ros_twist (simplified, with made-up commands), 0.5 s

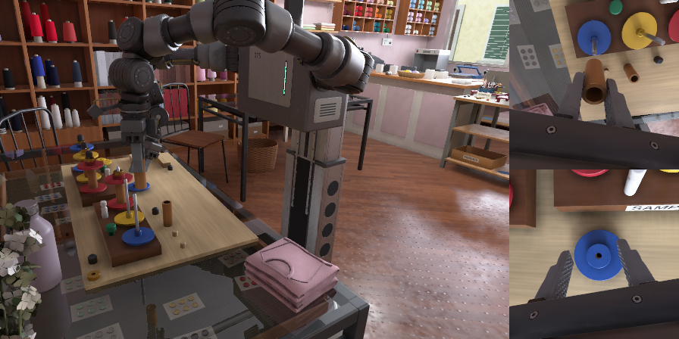R 483 -280 80, 46 6 -89, 12 -99 0, 56. L 593 87 246, 0 0 -100, -47 -88 0, 26. Base. Camera 855 878 548, -57 -74 -36, -80 60 4

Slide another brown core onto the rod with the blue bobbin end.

right_twist: {linear: {x: 0.000, y: 0.000, z: -0.002}, angular: {x: 0.00, y: 0.00, z: 0.00}}
right_gripper: {position: 0.056}
left_twist: {linear: {x: 0.000, y: 0.000, z: 0.000}, angular: {x: 0.00, y: 0.00, z: 0.00}}
left_gripper: {position: 0.000}
cmd_vel: {linear: {x: 0.000, y: 0.000}, angular: {z: 0.000}}
